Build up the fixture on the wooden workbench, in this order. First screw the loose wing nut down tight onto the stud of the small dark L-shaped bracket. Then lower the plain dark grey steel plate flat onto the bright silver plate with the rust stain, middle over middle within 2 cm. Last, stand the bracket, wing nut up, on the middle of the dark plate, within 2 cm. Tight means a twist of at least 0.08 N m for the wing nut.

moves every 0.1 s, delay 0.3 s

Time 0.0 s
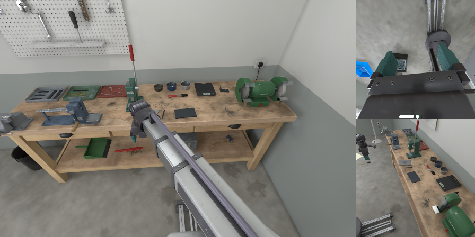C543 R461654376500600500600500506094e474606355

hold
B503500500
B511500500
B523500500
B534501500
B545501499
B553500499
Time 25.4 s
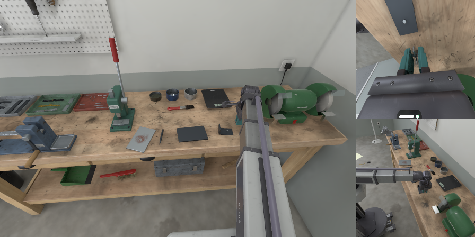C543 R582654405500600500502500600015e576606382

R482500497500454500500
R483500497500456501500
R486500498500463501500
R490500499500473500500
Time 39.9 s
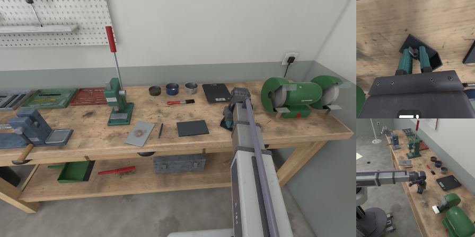C543 R570654401500600500402500481020e565606377

R500500501500441500500
R500500500500442500500
R500500500500442500500
R500500500499442500500
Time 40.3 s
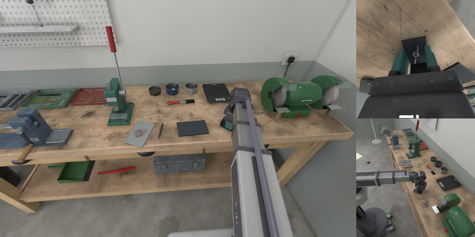C543 R570654401500600500445500416045e565606376

R500500500499441500500
R500500500500441500500
R500500500500441501500
R500500500500442500500
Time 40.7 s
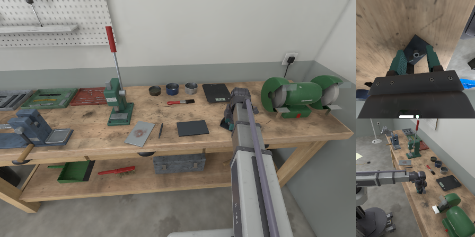C543 R570654401500600500524500403047e565606377

R500500500500442500500
R500500500500442500500
R500500500500442500500
R500500500500442500500
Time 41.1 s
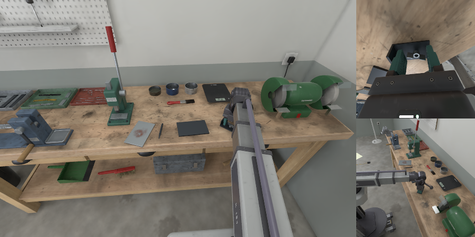C543 R570654401500600500588500452047e565606377

R500500500500441500500
R500500500500442500500
R500500500500442500500
R500500500500442500500
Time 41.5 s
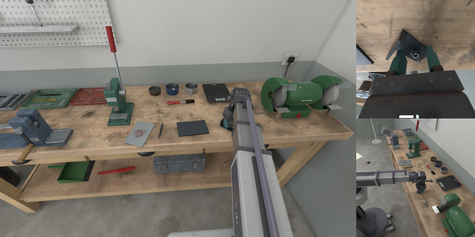C543 R570654401500600500595500531047e565606376

R500500500500442500500
R500500500500442500500
R500500500500441500500
R500500500500441500500
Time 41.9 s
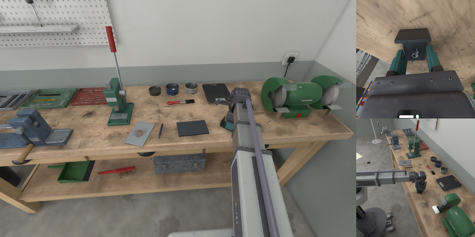C543 R570654401500600500542500591047e565606377

R500500500500442500500
R500500500500442500500
R500500500500445500500
R500500500500464500500
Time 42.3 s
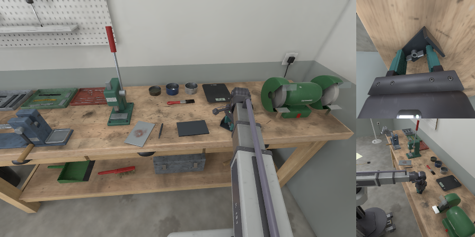C543 R570654401500600500461500592047e565606377

hold
hold
R500500500500500500473
hold
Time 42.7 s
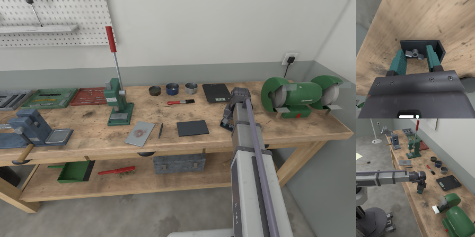C543 R570654401500600500411500545047e565606377

hold
hold
hold
hold
hold
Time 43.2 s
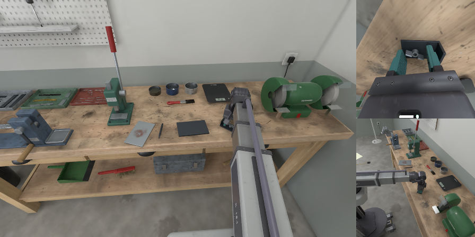C543 R570654401500600500410500543041e565606377

hold
R500500500500504500500
R500500500500523500500
R500500500500544500500
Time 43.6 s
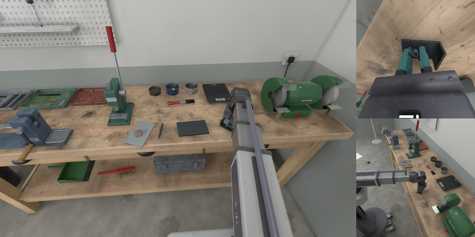C543 R570654401500600500410500543020e565606377

R500500500500556500500
R500500500500559500500
R500500500500558500500
R499500500500558499500
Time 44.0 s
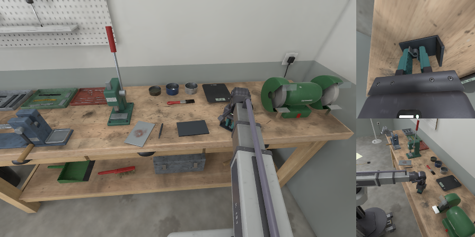C543 R570654401500600500434500575020e565606377

R499500501500559499500
R500500501500559500500
R500500500500559500500
R500500500500558500500
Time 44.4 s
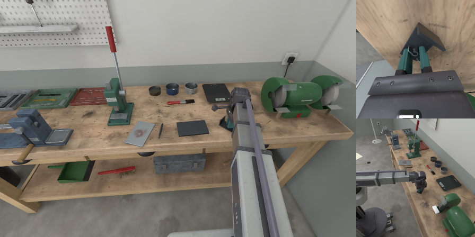C543 R570654401500600500520500598020e565606377

R500500500500558500500
R500500500500559500500
R500500500500559500500
R500500500500558500500
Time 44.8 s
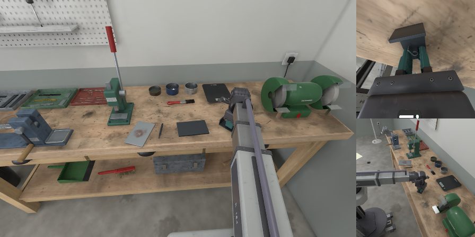C543 R570654401500600500580500560020e565606377

R500500500500558500500
R500500500500559500500
R500500500500558500500
R501500500500559500500
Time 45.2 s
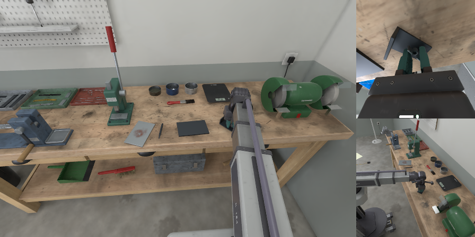C543 R570654401500600500598500482020e565606377

R501500500500558500500
R500500500500558500500
R500500500500559500500
R500500500500559500500
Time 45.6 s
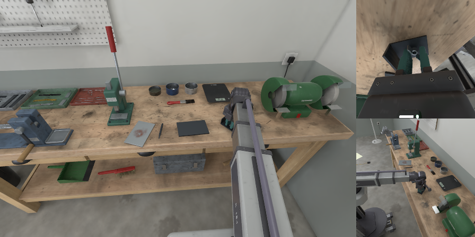C543 R570654401500600500545500411020e565606377

R500500500500558500500
R500500500500558500500
R500500500500558500500
R500500500500559500500
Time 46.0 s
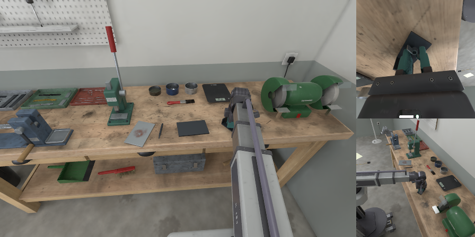C543 R570654401500600500474500403020e565606377

R500500500500559500500
R500500500500554500500
R500500499500536500500
hold
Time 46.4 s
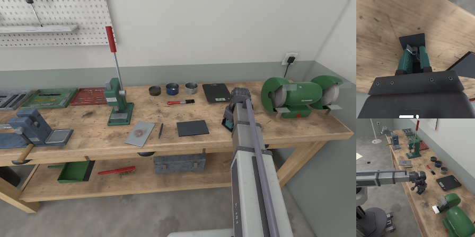C543 R570654401500600500412500453020e565606377

hold
hold
hold
R501500497
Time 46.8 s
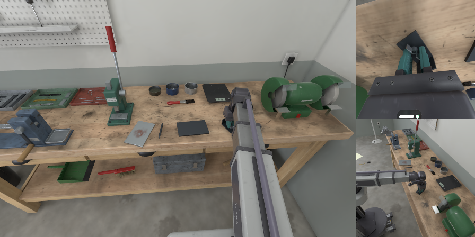C543 R570654401500600500400500493020e565606376

R502500494500496500527
R502500494500477500500
R501500497500457500500
R500500500500445500500
R500500500500442500500
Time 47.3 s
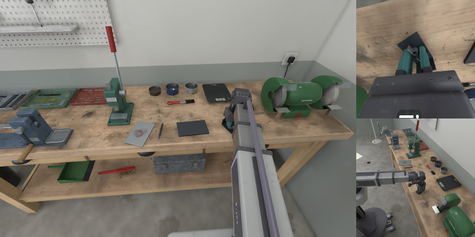C543 R571654400500600500401500488020e566606375

R500500500500441500500
R500500500500441500500
R500500500500442500500
R500500500500441500500
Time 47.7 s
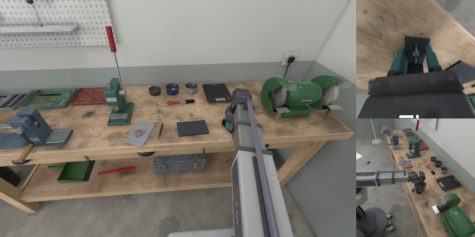C543 R571654399500600500445500416047e566606375

R500500500500441500500
R500500500500442500500
R500500500500442500500
R500500500500442500500
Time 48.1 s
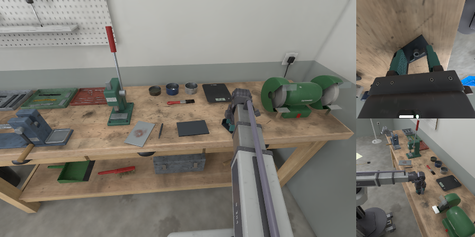C543 R571654399500600500514500401047e566606375

R500500500500441500500
R500500500500442500500
R500500500500442500500
R500500500500442500500
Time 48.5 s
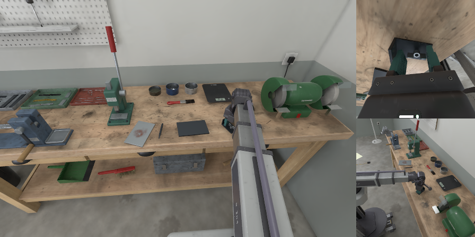C543 R571654399500600500582500443047e566606375

R500500500500442500500
R500500500500441500500
R500500500500441500500
R500500500500441500500
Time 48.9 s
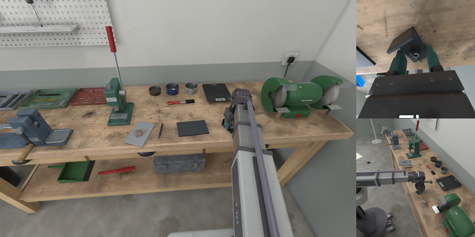C543 R571654399500600500598500520047e566606375

R500500500500442500500
R500500500500441500500
R500500500500442500500
R500500500500441500500
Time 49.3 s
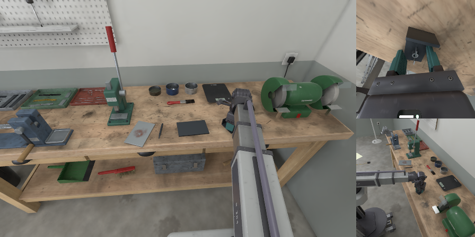C543 R571654399500600500551500586047e566606375

R500500500500442500500
R500500500500442500500
R500500500500442500500
R500500500500446500500
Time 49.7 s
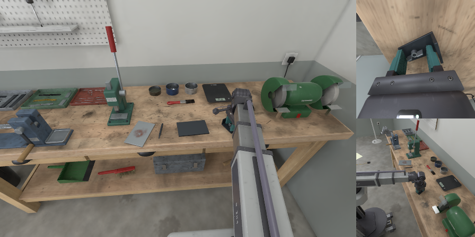C543 R571654399500600500472500596047e566606375

R500500500500465500500
R500500500500486500500
hold
R500500500500500500473
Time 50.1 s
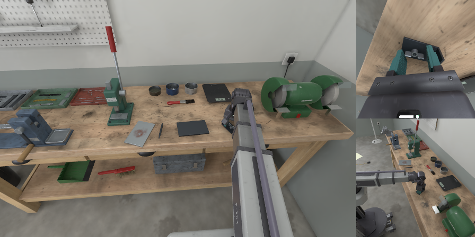C543 R571654399500600500413500549047e566606375

hold
hold
hold
hold
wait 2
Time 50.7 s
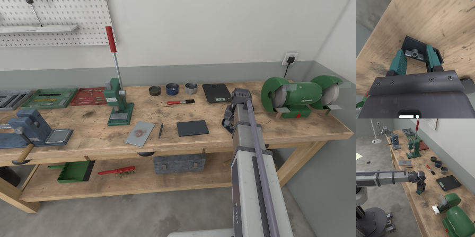C543 R571654399500600500410500544047e566606375

hold
R500500500500504500500
R500500500500523500500
R500500500500544500500
